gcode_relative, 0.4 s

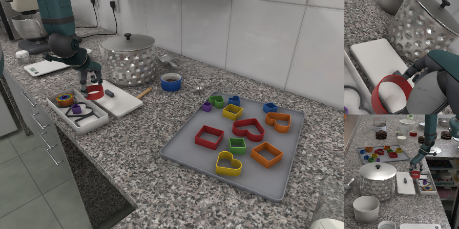R 363 317 82, -7 9 -99, 82 57 -1, 44, tips 15 7 124, 15 89 125, 6 45 65. Base. Camera 190 -519 498, 43 71 -56, 84 -53 -3

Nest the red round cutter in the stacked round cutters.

G91 G1 X-58.0 Y64.6 Z-2.9 A-0.1 B0.0 C11.1 S29.5
